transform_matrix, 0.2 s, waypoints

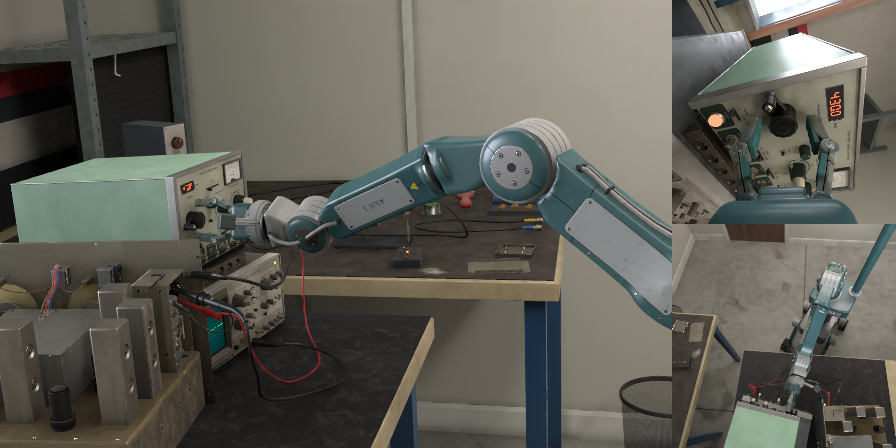R 835 132 1119, 96 27 -1, 6 -20 98, 42. Base. Camera -292 1117 1476, 63 -74 -25, -77 -64 -6
matrix: -0.266 0.062 0.962 0.835 0.941 -0.198 0.274 0.132 0.208 0.978 -0.006 1.119; gripper: 0.042
base: 0.000 0.000 0.000

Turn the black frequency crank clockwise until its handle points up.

matrix: -0.266 0.062 0.962 0.835 0.941 -0.198 0.273 0.132 0.208 0.978 -0.006 1.119; gripper: 0.003
